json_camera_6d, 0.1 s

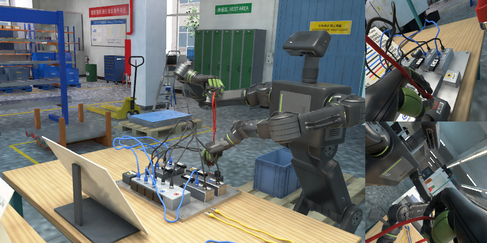R 152 -100 1428, 35 89 -30, 73 -46 -50, 0, tips 16 40 106, 19 49 108, 7 45 63, -10 43 56, -22 42 51. L 121 181 1472, -17 89 43, 98 16 8, 6, tips 15 -35 124, 23 -57 125, 6 -56 125, -10 -43 56, -22 -42 51. Base. Camera 612, 3 -97 -23
{"right": {"position": [0.152, -0.100, 1.428], "rotation": [0.583, 0.045, 0.811, 0.734, -0.456, -0.503], "gripper": 0.000, "thumb": [0.016, 0.040, 0.106], "index": [0.019, 0.049, 0.108], "middle": [0.007, 0.045, 0.063], "ring": [-0.010, 0.043, 0.056], "little": [-0.022, 0.042, 0.051]}, "left": {"position": [0.121, 0.181, 1.472], "rotation": [-0.005, -0.434, 0.901, 0.985, 0.155, 0.080], "gripper": 0.006, "thumb": [0.015, -0.035, 0.124], "index": [0.023, -0.057, 0.125], "middle": [0.006, -0.056, 0.125], "ring": [-0.010, -0.043, 0.056], "little": [-0.022, -0.042, 0.051]}, "base": [0.000, 0.000, 0.000]}

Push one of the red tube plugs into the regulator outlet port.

{"right": {"position": [0.152, -0.100, 1.428], "rotation": [0.583, 0.044, 0.811, 0.735, -0.455, -0.503], "gripper": 0.000, "thumb": [0.019, 0.046, 0.103], "index": [0.021, 0.044, 0.104], "middle": [0.007, 0.044, 0.063], "ring": [-0.010, 0.043, 0.056], "little": [-0.021, 0.041, 0.051]}, "left": {"position": [0.122, 0.181, 1.472], "rotation": [-0.005, -0.434, 0.901, 0.985, 0.155, 0.080], "gripper": 0.000, "thumb": [0.016, -0.048, 0.119], "index": [0.021, -0.047, 0.121], "middle": [0.006, -0.050, 0.122], "ring": [-0.011, -0.043, 0.056], "little": [-0.022, -0.042, 0.051]}, "base": [0.000, 0.000, 0.000]}
